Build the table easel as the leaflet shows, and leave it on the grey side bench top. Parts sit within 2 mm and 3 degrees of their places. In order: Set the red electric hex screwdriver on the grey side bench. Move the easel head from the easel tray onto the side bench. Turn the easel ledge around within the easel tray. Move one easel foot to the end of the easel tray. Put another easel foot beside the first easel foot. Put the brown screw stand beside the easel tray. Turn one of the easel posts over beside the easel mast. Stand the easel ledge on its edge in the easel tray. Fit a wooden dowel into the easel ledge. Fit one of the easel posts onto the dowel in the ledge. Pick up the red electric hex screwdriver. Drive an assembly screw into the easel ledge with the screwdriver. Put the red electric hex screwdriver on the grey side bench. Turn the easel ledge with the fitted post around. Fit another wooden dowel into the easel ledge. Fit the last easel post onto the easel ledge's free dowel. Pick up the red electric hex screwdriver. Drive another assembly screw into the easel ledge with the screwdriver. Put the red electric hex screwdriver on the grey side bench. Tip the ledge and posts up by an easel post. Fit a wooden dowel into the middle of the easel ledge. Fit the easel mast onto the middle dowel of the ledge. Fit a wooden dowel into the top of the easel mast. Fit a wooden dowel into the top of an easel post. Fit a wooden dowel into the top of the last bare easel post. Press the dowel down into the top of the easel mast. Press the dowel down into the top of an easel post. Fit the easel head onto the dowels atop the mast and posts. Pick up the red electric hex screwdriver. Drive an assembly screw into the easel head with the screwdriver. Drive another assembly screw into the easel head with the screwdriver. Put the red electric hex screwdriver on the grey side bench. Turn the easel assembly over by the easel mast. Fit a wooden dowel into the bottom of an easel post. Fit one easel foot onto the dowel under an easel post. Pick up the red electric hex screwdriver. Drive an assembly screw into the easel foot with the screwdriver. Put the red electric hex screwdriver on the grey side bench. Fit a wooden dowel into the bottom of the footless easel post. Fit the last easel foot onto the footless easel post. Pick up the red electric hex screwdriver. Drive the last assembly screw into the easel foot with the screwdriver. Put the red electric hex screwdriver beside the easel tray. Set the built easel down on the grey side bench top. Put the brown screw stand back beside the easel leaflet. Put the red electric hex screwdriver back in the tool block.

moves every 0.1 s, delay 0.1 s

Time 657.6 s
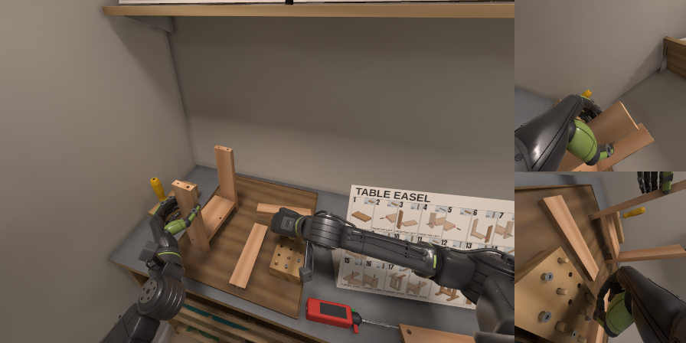C538 R521640351521583552408499538000t517539606i519551608m507543568r490541560l479540554e604594289 L452601345544499590590501456053t515487624i521419625m504419625r488419621l473424609e411628234 E487538

R505486495487500505500
R506485495485501506500
R506484495484501507500
R506483495484500507500
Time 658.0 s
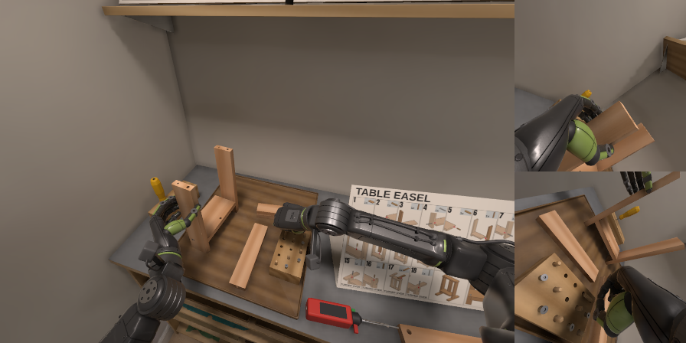C538 R523635349514593534408500539000t517539606i519551608m507544568r490541560l478540555e607587290 L452601345544499590590501456053t515487624i521419625m504419625r488419621l473424609e411628234 E487538

R506484494484500506500
R506484494484501506500
R504486495486501506500
R503488495489500505500
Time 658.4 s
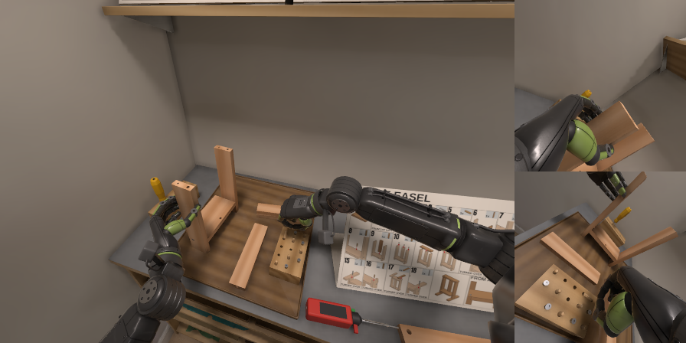C538 R525628346505599511408500539000t517539606i519551608m507544568r490541560l478540555e609582290 L452601345544499590590501456053t515487624i521419625m504419625r488419621l473424609e411628234 E487538

R502491496492500503500
R502494498495500502500
R500497498497500501500
hold
